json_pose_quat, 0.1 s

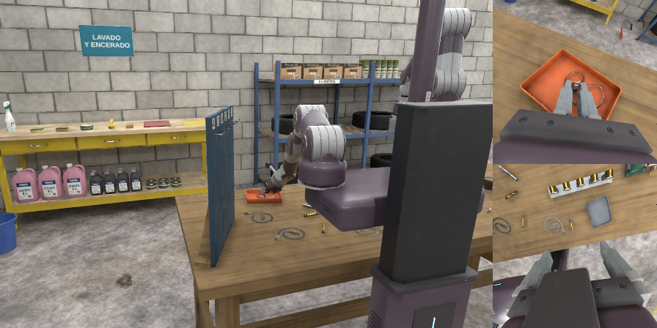R 305 -281 368, 0 0 -100, 0 -100 0, 94. L 706 144 45, 73 23 -65, 29 -96 -1, 15. Base. Camera -737 614 608, 93 -24 -27, -25 -97 0
{"right": {"position": [0.305, -0.281, 0.368], "rotation": [0.000, -1.000, 0.000, 0.001], "gripper": 0.094}, "left": {"position": [0.706, 0.144, 0.045], "rotation": [0.066, -0.898, -0.128, -0.416], "gripper": 0.015}, "base": [0.000, 0.000, 0.000]}

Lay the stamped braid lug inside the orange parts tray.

{"right": {"position": [0.304, -0.280, 0.368]}, "left": {"position": [0.708, 0.145, 0.033], "rotation": [0.065, -0.897, -0.128, -0.418], "gripper": 0.000}}
